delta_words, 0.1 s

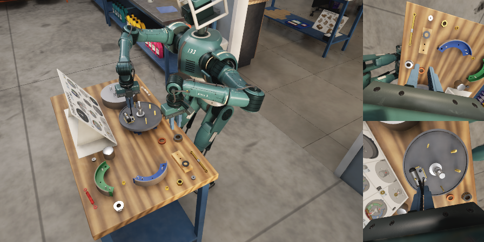R -255 792 1009, 0 100 0, 94 0 35, 4. L -22 740 803, 0 100 1, -86 1 -51, 22. Base. Camera 947, 0 67 75, 100 -1 0

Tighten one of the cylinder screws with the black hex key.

R down 1 close 4 L right 0 B500500500
